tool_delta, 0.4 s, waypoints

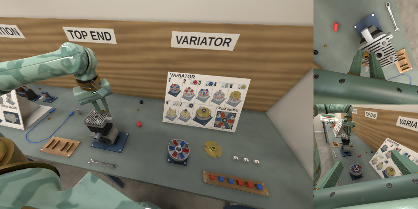R 332 210 73, -77 12 63, 56 -36 75, 110. L -224 337 313, -1 100 0, -82 -1 -58, 17. Base. Camera 562, 0 70 71, 100 0 0

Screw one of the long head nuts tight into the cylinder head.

R500500500 L500500501500500550483 B500500500
